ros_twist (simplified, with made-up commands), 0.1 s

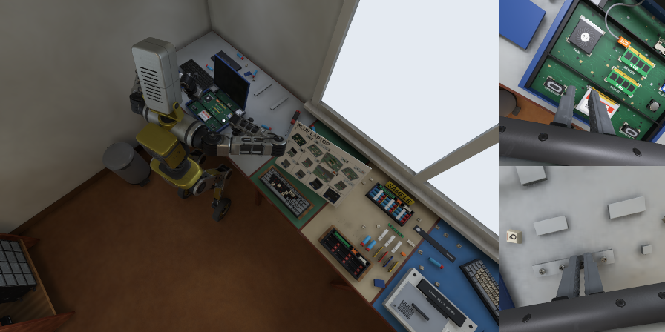R 302 -197 20, 15 -4 -99, -27 -96 0, 8. L 351 151 99, 21 2 -98, 7 -100 0, 20. Base. Camera -297 -665 1268, 34 24 -91, 54 -84 -2

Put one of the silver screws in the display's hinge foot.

right_twist: {linear: {x: 0.003, y: 0.009, z: 0.110}, angular: {x: 0.00, y: 0.00, z: 0.00}}
right_gripper: {position: 0.007}
left_twist: {linear: {x: 0.000, y: 0.000, z: 0.000}, angular: {x: 0.00, y: 0.00, z: 0.00}}
left_gripper: {position: 0.020}
cmd_vel: {linear: {x: 0.000, y: 0.000}, angular: {z: 0.00}}
